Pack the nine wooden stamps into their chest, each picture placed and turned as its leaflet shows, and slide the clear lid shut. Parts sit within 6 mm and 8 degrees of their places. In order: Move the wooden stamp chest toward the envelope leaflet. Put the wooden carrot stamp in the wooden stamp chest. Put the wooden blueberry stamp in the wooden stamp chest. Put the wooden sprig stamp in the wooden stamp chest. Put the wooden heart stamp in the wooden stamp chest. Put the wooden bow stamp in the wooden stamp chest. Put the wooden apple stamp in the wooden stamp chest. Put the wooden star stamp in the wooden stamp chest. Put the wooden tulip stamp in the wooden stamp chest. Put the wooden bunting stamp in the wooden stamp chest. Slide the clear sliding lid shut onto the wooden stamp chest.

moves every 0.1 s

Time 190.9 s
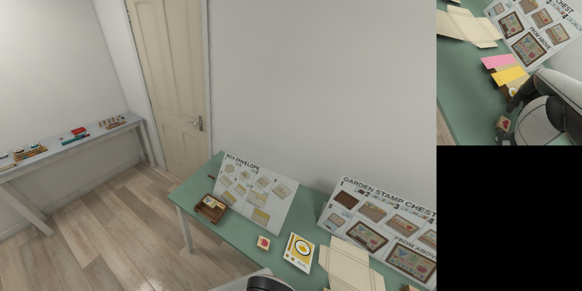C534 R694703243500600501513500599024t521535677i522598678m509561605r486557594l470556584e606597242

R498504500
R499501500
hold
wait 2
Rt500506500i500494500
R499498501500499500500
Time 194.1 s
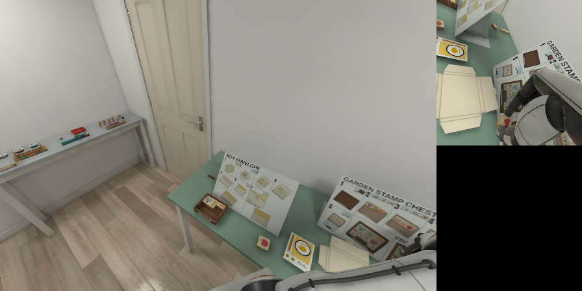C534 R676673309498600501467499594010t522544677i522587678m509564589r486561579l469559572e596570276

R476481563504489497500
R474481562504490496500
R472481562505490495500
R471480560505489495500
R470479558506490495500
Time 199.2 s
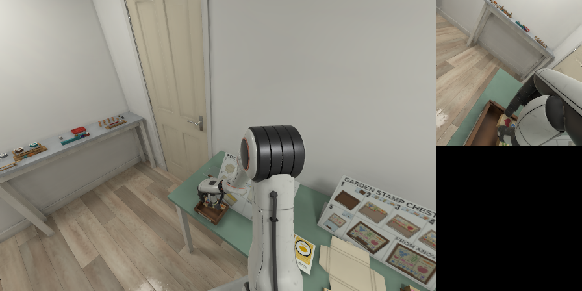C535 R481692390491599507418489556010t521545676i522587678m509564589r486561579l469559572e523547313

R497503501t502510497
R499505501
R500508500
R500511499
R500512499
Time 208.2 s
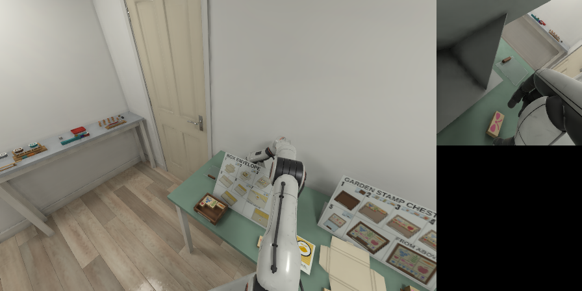C535 R556695447500600500405500532045t522521677i521612678m509562606r486557594l470555585e556598350

hold
R498501498
R496506497
R495511497500499500500
R495514497
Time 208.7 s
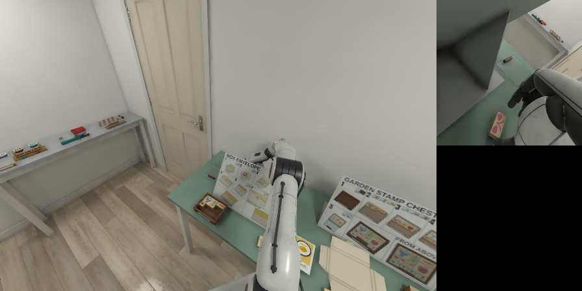C535 R555698447500600500405500532045t522521677i521612678m509562606r486557594l470555585e555598350

R496513497
R497511498
R499508499
R499506499
hold
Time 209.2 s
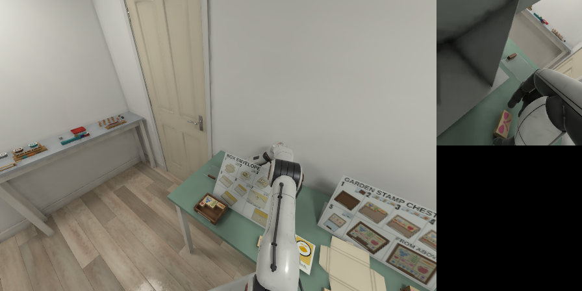C535 R554704446500600500405500531045t522521677i521612678m509562606r486557594l470555585e555601351

R499500499
R500499499
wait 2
Rt500506500i500495500
hold
Rt500506500i500495500
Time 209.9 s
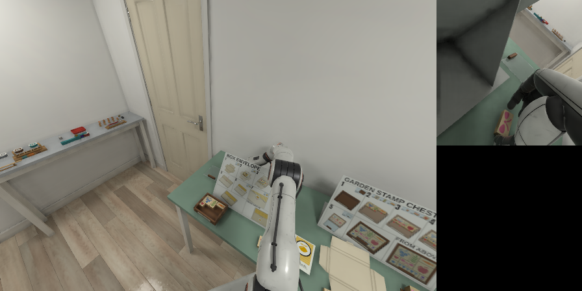C535 R554705446500600500405500531037t522526677i521607678m509562606r486557594l470555585e555601351

Rt500505500i500496500
Rt500504500i500496500
Rt500504500i500496500
Rt500505500i500496500
Rt499500500i500496500
Rt500503499i500498499m500500499r500500499l500500499
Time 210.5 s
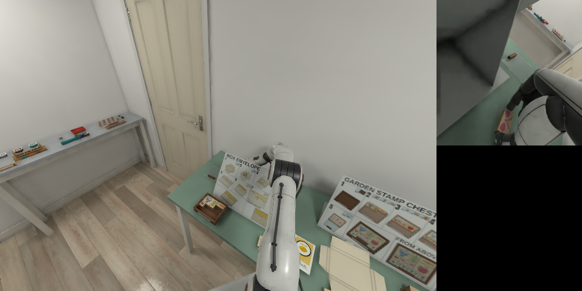C535 R554705446500600500405500531030t521531677i522603678m509562606r486557594l470555585e555601351

Rt501506499i501494499m500500496r500500496l500501497
Rt501511498i501492499m500499495l501500496
Rm500500495r500500496l501501496
Ri501491498m500500495r500500496l501501496
Ri501490498m500500495r500500496l501501496
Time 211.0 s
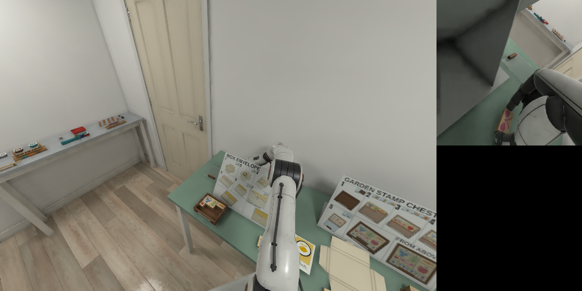C535 R554705446500600500405500531028t522533676i522602678m509561600r486557589l470556580e555601351

Rm500500496r500501496l500501497
Rm500500496r500501496l500501497
Rm500500496r499501496l500501497
R499494500m500501496r499501496l500501497
R498485503499502501500
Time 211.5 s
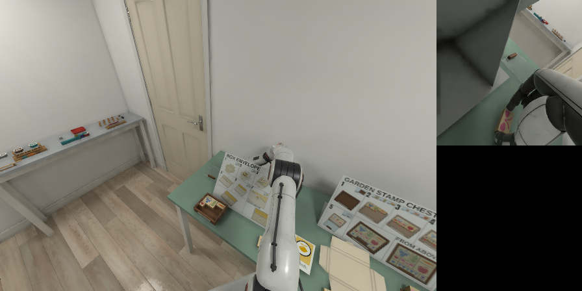C535 R554704446500600500405500531028t522532676i522602678m509562592r486558582l470558574e555601351

R494476509496507502500m500502498r500502498l500501498
R487472517492514502500
R478472522488520501500
R469476523486524499500m500500499r499502499
R462482521486525496500
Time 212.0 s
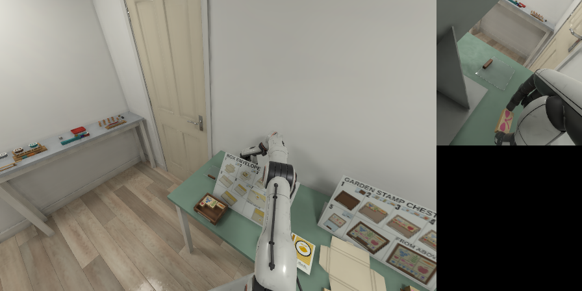C535 R544690455495598483418506558029t522532676i522602678m509564589r486560580l469559572e550605353

R457487519488524493500
R454490516490524491500
R451491513491525489500
R450492510493524488500
R449494507495524487500
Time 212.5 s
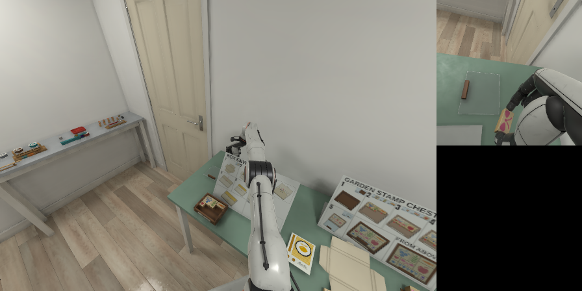C535 R520685462497593464456531584029t522532676i522602678m509564589r485561579l469559572e533606356

R448495501496524486500
R447495495497524486500
R449494489498525486500
R452494481499526487500
R455494475500527488500
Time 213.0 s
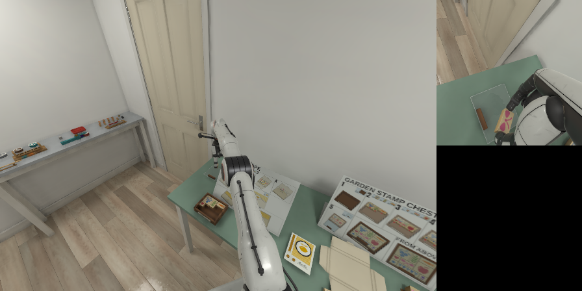C535 R492682458499591458509541591029t522532676i522602678m509564589r485561579l469559572e513597353

R459494470501528489500
R462495465502529490500
R468495461502530491500
R474497457503532493500
R482499454503534494500
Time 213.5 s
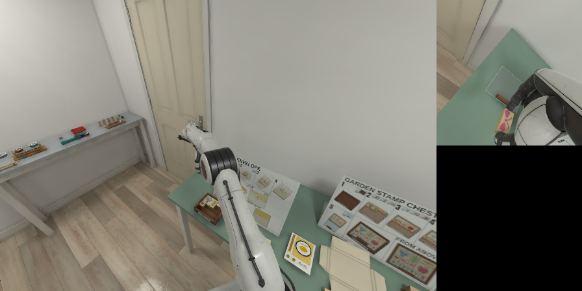C535 R472680440490594467564532570029t522532676i522602678m509564589r485561579l469559572e499581342

R492501452503536496500
R500504450503537497500
R507507448502538498500
R513509448502539498500
R517510449502538497500
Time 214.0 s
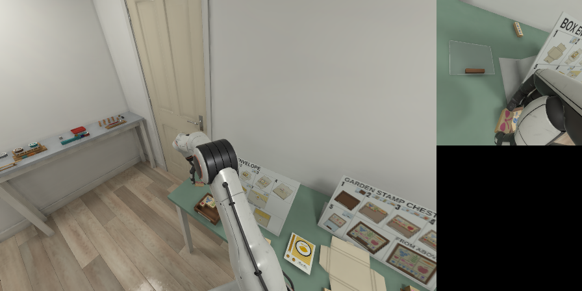C535 R471683416476596488596526513029t522532676i522602678m509564589r485561579l469559572e497567331

R519511448501539497500
R521511450501537497500
R520511455501533496500
R517511463501527496500
R513509472500520497500
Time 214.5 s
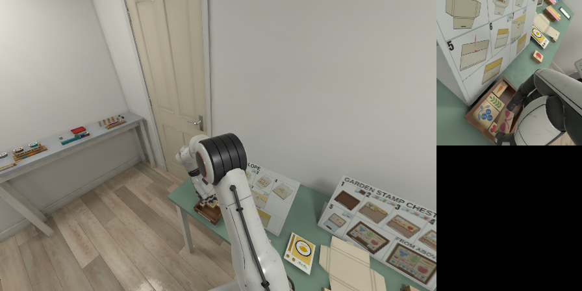C535 R481689393480597510585522453029t522532676i522602678m509564589r485561579l469559572e500558323

R509505482499513498500
R505502491
hold
R502499499
hold
